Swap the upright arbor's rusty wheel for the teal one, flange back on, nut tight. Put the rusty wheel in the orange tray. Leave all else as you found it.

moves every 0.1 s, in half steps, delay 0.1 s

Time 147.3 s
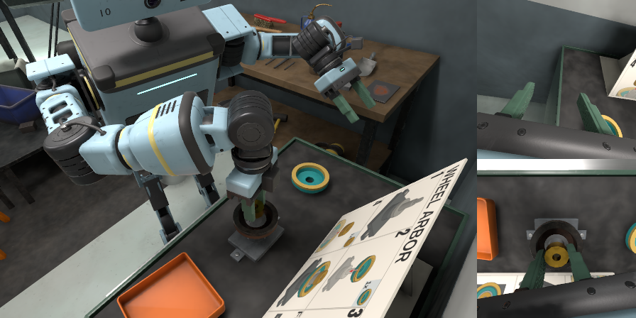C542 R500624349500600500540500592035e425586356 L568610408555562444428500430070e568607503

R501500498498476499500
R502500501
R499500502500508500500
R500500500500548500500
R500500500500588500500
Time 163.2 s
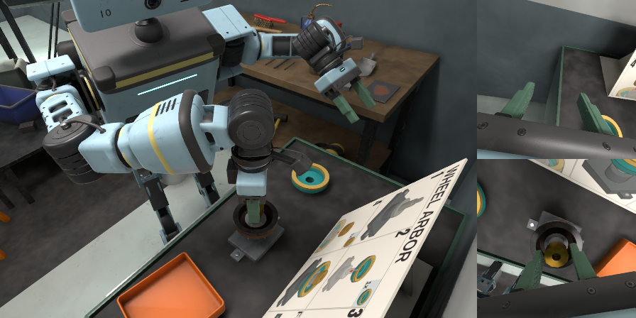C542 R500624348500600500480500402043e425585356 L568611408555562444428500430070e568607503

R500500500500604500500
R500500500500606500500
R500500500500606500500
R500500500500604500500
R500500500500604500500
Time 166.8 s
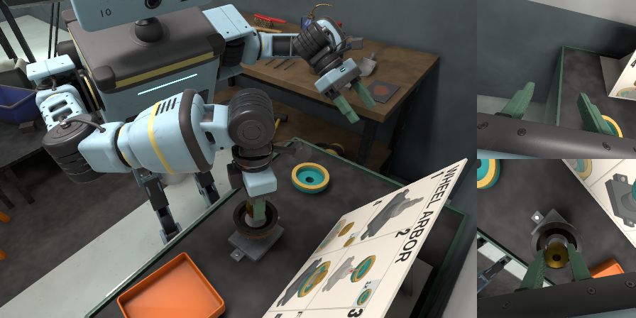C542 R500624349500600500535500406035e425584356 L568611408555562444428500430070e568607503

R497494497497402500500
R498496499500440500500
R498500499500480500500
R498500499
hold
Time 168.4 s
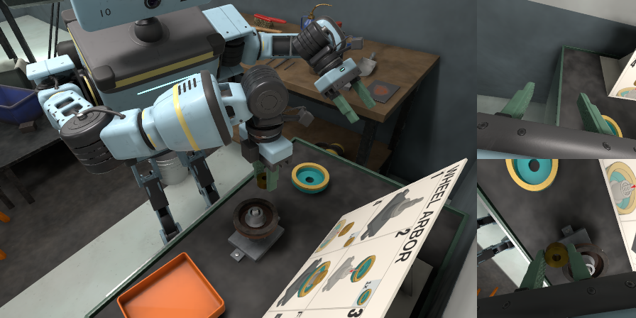C542 R506624367500600500551500414035e431584360 L568611408555562444428500430070e568607503

R515562541500534500500
R513564534501528498500
R507564519500518500500
R502556507
R500542503
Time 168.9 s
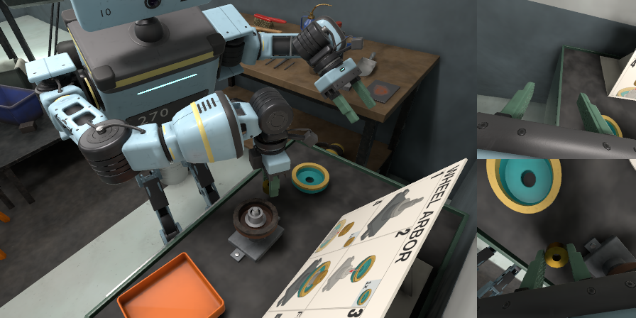C542 R510641377500600500526500403035e434593362 L568611408555562444428500430070e568607503

R499530502
R500514500
hold
hold
R500500500500500500500
hold
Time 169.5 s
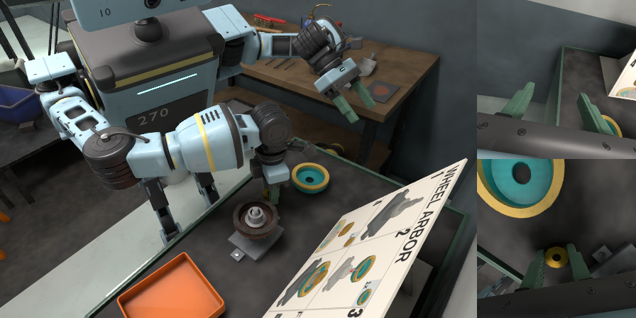C542 R510647377500600500525500403035e434597362 L568611408555562444428500430070e568607503

hold
hold
R500500500500500500512
hold
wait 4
R500472497
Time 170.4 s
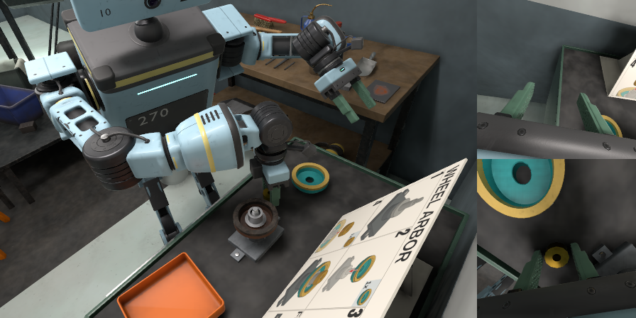C542 R510647377500600500525500403047e434597362 L568611408555562444428500430070e568607503

R498444496500502497500 L495500496
R496426489498510487500 L477502481500506500500
R493422481497518479500 L454506458500514500500
R489422472496522473500 L431508439498520499500
R487430466496522471500 L419510428498522499495
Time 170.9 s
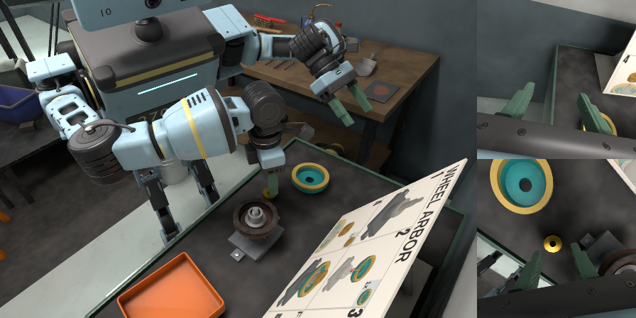C542 R509633375509600498518496402047e430589359 L563611404552562441425500434070e568609498

R481444458495522469500 L415510425498524499500
R475460450495524469500 L415510425497526500489
R468476439496524471500 L413512426497526500500
R463486432496522471500 L413512426498524499495
R460494427495522469500 L413510426498524499500
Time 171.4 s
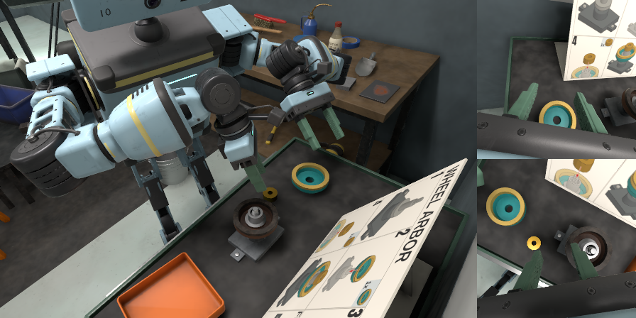C542 R503619362535593489494490401047e412586348 L540614384537560429412499453059e566614475

R459496425495522469500 L413510426497524500492
R457496427496524471500 L413510426497526500500
R460496427496524471500 L415510427498526499500
R459496425496522471500 L413510429498524499500
R456496426496522471528 L416510432497524500500
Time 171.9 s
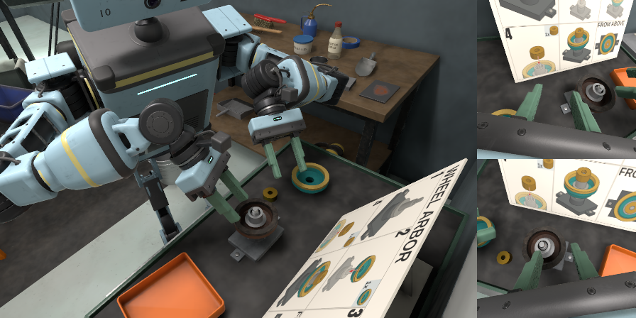C542 R492618342556579475470491405047e388594342 L516617364521559422403500474046e557617454

R456498426495524469500 L430508443497520500500
R460504429493522471540e428526504 L450506457497514500500
R467508443495518478540 L473504477497508500500
R475508458497514482529
R487504478
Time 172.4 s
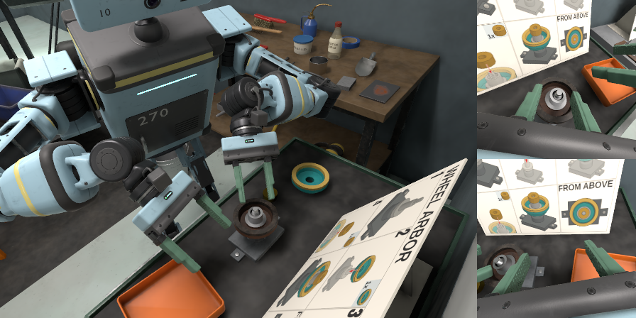C542 R481618323568561459450498414096e368601342 L500619350508557419401500490046e549618442

R495502493500502497500
hold
L500500500
L498502499500500500493
L495516490
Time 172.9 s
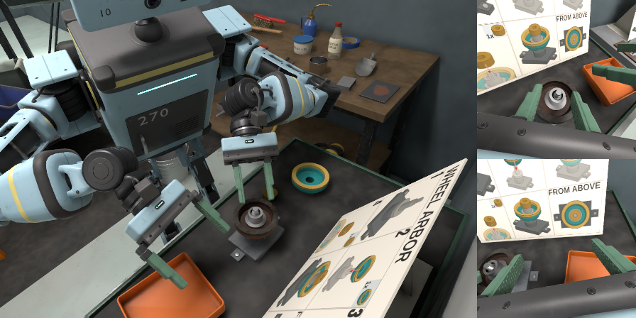C542 R479619320569558457447500415110e365603342 L500619350508557418401500490046e549618442

L493530484
L496536483
L499532486
L501518493
hold
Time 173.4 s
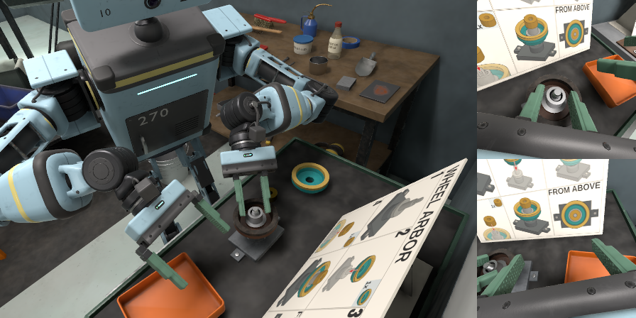C542 R479619320569558457447500415110e365603342 L499626347508557418401500490039e547621441

L500500500
hold
L500500500500500500478
hold
hold
hold
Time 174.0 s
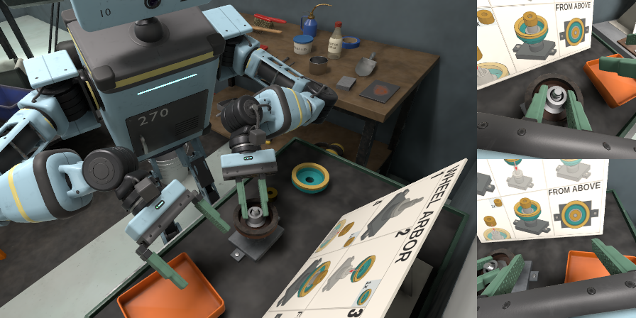C542 R479619320569558457447500415110e365603342 L499626347508557418401500490029e547622441

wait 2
L500476500
L500454500
L500442500
L506442502
L526450506500496500500
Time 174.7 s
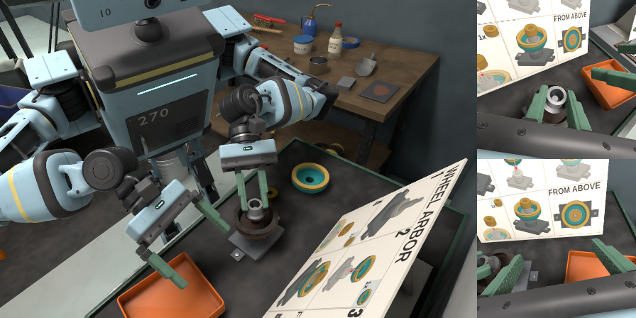C542 R479619320569558457447500415110e366603342 L499618347508557418400500490029e547617439

L552462513500490500500
L580472521500484500500
R503498503 L600482527500480500500
R516496521 L609486530500478500500
R531494547 L609488530500478500500
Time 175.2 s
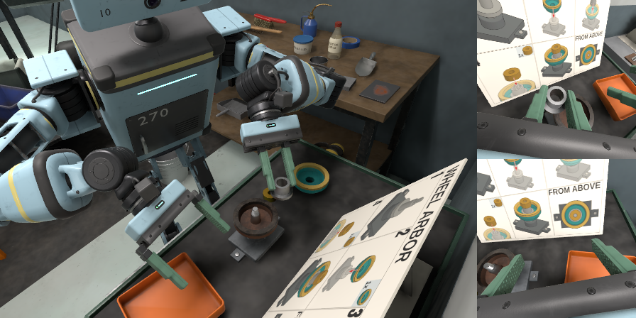C542 R479619321569558457447500415110e366603342 L515609351517557420402500479029e553612446

R544494569 L610488528500478500500
R552492581 L612488529500478500500
R555500586e575494498 L609486530498480499500
R552508584e575496501 L607486531498480499500e519498542
R542516568e564504505 L607488531500478500500
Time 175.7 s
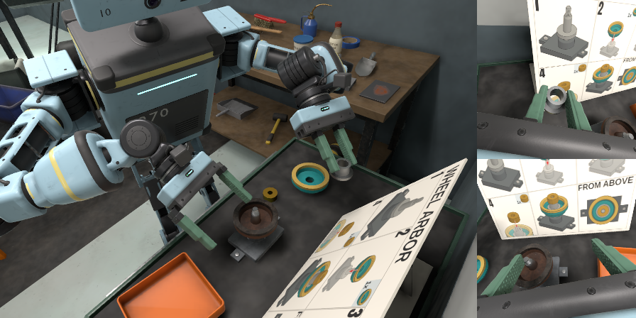C542 R491617339569558457447500415110e381603341 L545605358533557425408500460029e561610459

R529520549e546510505 L603490530500478500500
R515512526 L586488523500482500500
L564492518501488498500
L533492510498492499500
L510498503
